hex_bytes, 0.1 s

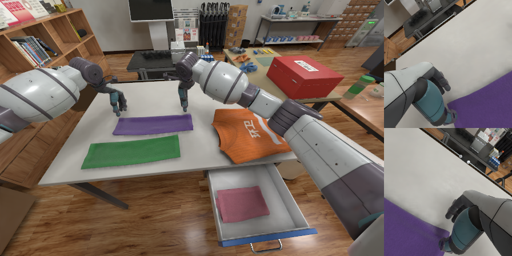R -45 481 593, 4 95 -32, -12 32 94, 53, tips 21 21 153, 30 95 154, 6 95 155. L -407 483 556, 3 95 -32, 8 -32 -94, 53, tips 21 -21 154, 30 -95 155, 6 -95 154. Base. Head -6 49. Camera 1349, 0 75 66, 100 0 0

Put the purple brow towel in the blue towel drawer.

82E7E77BD7C87D974E8DE8008008008008008008008008007E182B7A683F7FC81D8E2800800800800800800800800800800800800800800
